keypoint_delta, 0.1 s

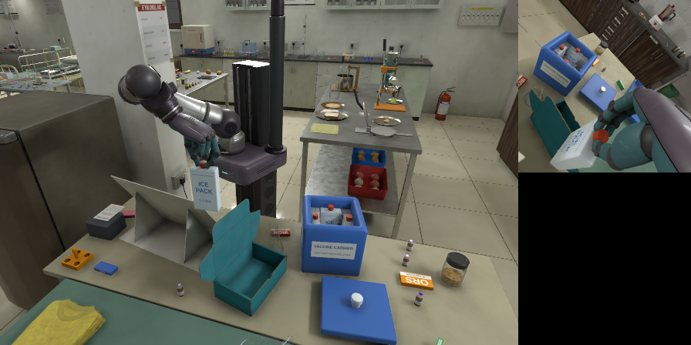R -151 361 737, 0 100 0, 100 0 -7, 10, tips 15 35 124, 24 59 125, 6 61 126, -10 43 56, -22 42 51. Base. Camera 793, -1 47 88, 100 1 0

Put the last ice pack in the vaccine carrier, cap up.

R569488511511500501491500503t502523491i498488495m500487494r500499500l501500500 B500500500
